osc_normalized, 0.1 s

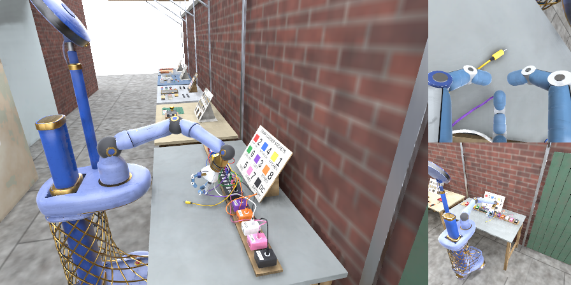R 462 -122 924, -54 18 -82, -5 97 24, 25, tips 0 -21 133, 18 10 133, -18 10 133. Base. Camera 344 -1199 1618, 17 91 -38, 98 -19 -2

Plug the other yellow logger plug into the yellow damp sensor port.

[-0.029, -0.017, -0.065, 0.025, -0.002, -0.027, 0.64, 0.000, 0.000, 0.000, 0.000, 0.000, 0.000, 0.000, 0.000, 0.000, 0.000, 0.000, 0.000]
